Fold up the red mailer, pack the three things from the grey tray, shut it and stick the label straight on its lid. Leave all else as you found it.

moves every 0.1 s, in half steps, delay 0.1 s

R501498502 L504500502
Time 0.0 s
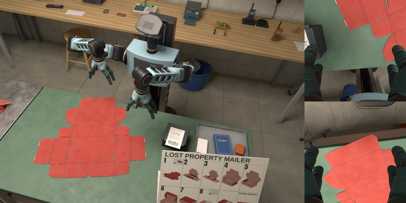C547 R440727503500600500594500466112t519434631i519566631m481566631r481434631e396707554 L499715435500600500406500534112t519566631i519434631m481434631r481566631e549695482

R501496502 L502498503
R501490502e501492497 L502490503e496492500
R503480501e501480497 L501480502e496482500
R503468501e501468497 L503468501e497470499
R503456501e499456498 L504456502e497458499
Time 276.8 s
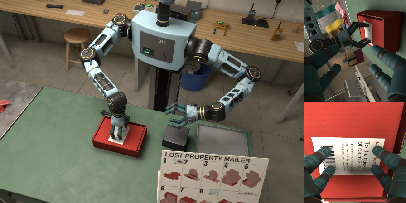C547 R473744424500600499525501597070t518451629i519536631m481537631r481453630e432683489 L533713425405531510526591469049t518533631i519467631m481467631r481533631e635692477

R495504493t500504503i500516500m500511500r500499502
Rt500507503i500512499r500500502
Ri500502500m500503500r500503502
R498504501i500497500m500498500r500505501
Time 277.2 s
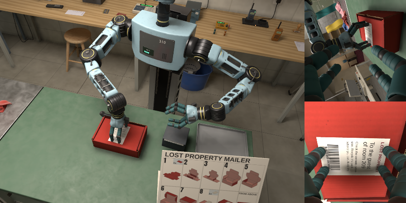C547 R472744422500600499525501597090t518446630i519552631m481549631r481446630e433683489 L533713425405531510526591469049t518533631i519467631m481467631r481533631e635692477

Rt500509501i500487501m500488500r500513501
Rt500514501i500479501m500479500r500522501
Rt500515501i500480501m500480500r500523501
Rt500508501i500492500m500493500r500512501
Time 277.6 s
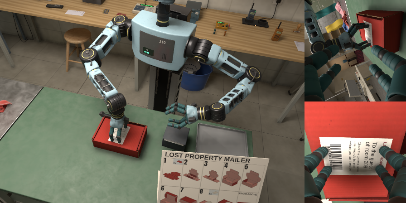C547 R472744422500600498525502597075t518452631i519543632m481540631r481453631e433683489 L533713424405531510526591469049t518533631i519467631m481467631r481533631e635692477

Rt500501500i500502500m500504500r500502500
Rt500496500i500508500m500510500r500495500
Rt500495500i500510500m500510500r500493501 L497498502
Rt500495500i500509500m500508500r500492501
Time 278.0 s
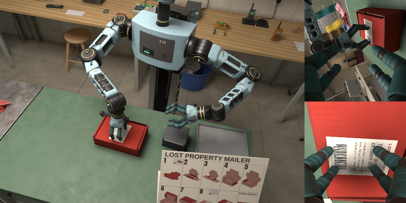C547 R472743422500600498525502597064t519457632i519537632m481536632r481462631e433683489 L533713425405531510526591469049t518533631i519467631m481467631r481533631e635692477

Rt500497499m500507500r500493500
Rm500505500r500493500 L498500501
Rt500499500i500502500m500504500r500492500
Rt500497500i500504499m500505499r500489500
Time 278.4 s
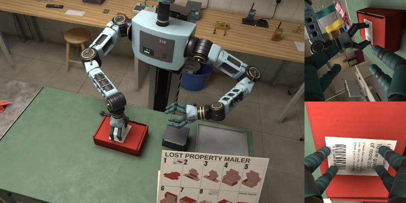C547 R472743422500600498525502597076t519453631i519546632m481545632r481461631e433683489 L533713425405531510526591469049t518533631i519467631m481467631r481533631e635692477

Rr500487500
Rt500501500i500500499m500501500
R500500503503502500500i500499500m500499500r500488500
R499492506503506500500r500489499
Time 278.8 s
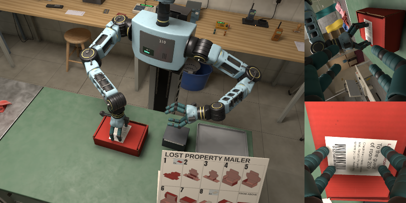C547 R472743422500600498525502597080t519452631i519548631m481548631r481456631e433683489 L533713425405531510526591469049t518533631i519467631m481467631r481533631e635692477

R501488512r500490499
R505486518500504500500r500498500
R506492523t500504500i500493500m500493500r500509501
R505502521t500501500i500499500m500499500r500504501
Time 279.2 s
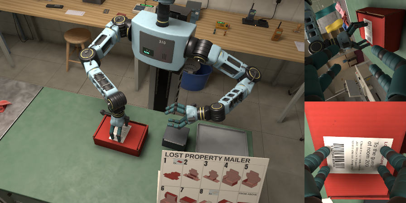C547 R473742423500600499527501596078t519453631i519547631m481547631r481447631e432683489 L533713424405531510526591469049t518533631i519467631m481467631r481533631e635692477

R503512515t500499500i500501500m500501500r500504500e497500502
R500516507t500498500
R500514503
R500508503
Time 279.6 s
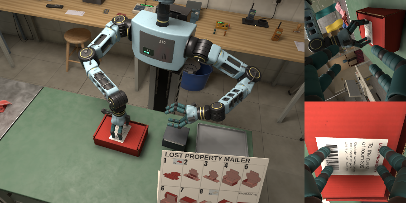C547 R473743425500600498527502596077t519453631i519546631m481547631r481453631e431683490 L533713425405531510526591469049t518533631i519467631m481467631r481533631e635692477

hold
hold
R496470505r500501500
R494434509499500498500
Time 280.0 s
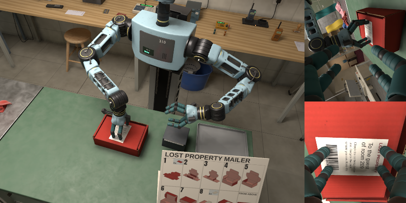C547 R473744426499600498528503596078t519453631i519547631m481547631r481452631e431683490 L533713425405531510526591469049t518533631i519467631m481467631r481533631e635692477

R491402521489500498500
R485396535479500498500
R484406543473500497500
R483422542475502496500
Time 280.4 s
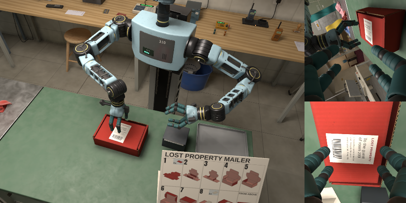C547 R472730428500600491528509596078t519453631i519547631m481547631r481453631e426678493 L533713425405531510526591469049t518533631i519467631m481467631r481533631e635692477

R489450530483502497500
hold
hold
hold
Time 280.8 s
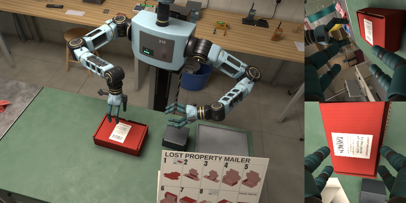C547 R470722433502598481529518594078t519453631i519547631m481547631r481453631e418676499 L533713425405531510526591469049t518533631i519467631m481467631r481533631e635692477

hold
hold
R472494530498510497500
R446488558495520493500t500498500i500503500m500503500r500498500e447496564
R425484580493528490500e427496598
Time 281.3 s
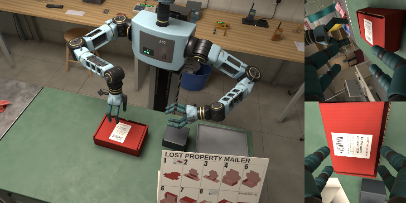C547 R470721433502598481530518594078t519453631i519547631m481547631r481453631e417676500 L533713425405531510526591469049t518533631i519467631m481467631r481533631e635692477

R416482589492530489500t500498500r500498500
R415484592493530490500
R417484590493532490500t500497500i500503500m500503500r500496500
R419484589493532490500
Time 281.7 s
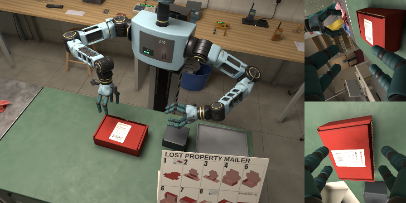C547 R457719446504597476545520587082t519451631i519549631m481549631r481451631e405675517 L532713425405531510526591469049t518533631i519467631m481467631r481533631e635692477

R419484587493532490500
R426486579494528492500r500499500
R438488568495524493500
R459492546
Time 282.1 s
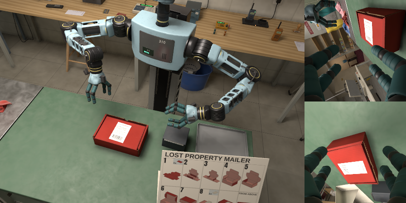C547 R444716459505595470561521577087t519448631i519552631m481552631r481448631e399674538 L533713425405531510526591469049t518533631i519467631m481467631r481533631e635692477

hold
hold
hold
hold
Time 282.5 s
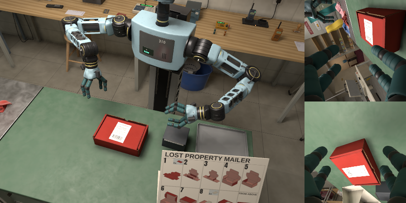C547 R438715465505595469566520572087t519448631i519552631m481552631r481448631e398673547 L532713425405531510526591469049t518533631i519467631m481467631r481533631e635692477

hold
hold
hold
hold
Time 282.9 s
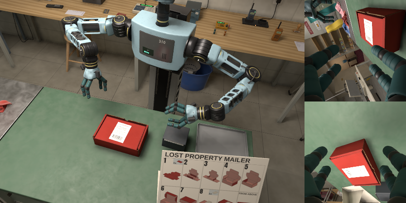C547 R438715465504595469566520572087t519448631i519552631m481552631r481448631e398673547 L532713425405531510527591469049t518533631i519467631m481467631r481533631e635692477

hold
hold
hold
hold
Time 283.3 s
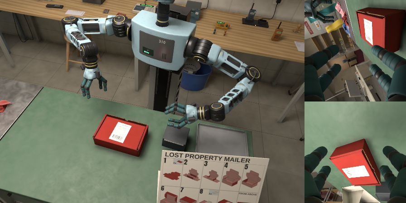C547 R438715465504595469566520572087t519448631i519552631m481552631r481448631e398673547 L532713425405531510527591469049t518533631i519467631m481467631r481533631e635692477

done
